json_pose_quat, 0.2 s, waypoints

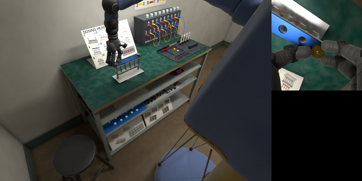R 730 93 940, 0 0 -100, -41 91 0, 16, tips 0 -21 159, 15 17 160, -15 18 159. Base. Camera 26 554 1474, 54 -49 -68, -67 -74 -1
{"arm": {"position": [0.730, 0.093, 0.940], "rotation": [0.001, 0.210, -0.978, 0.002], "gripper": 0.016, "thumb": [0.000, -0.021, 0.159], "index": [0.015, 0.017, 0.160], "middle": [-0.015, 0.018, 0.159]}, "base": [0.000, 0.000, 0.000]}

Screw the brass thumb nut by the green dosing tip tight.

{"arm": {"position": [0.729, 0.095, 0.940], "rotation": [0.002, 0.006, -1.000, 0.002], "gripper": 0.001, "thumb": [0.000, -0.017, 0.157], "index": [0.015, 0.014, 0.159], "middle": [-0.015, 0.015, 0.158]}}
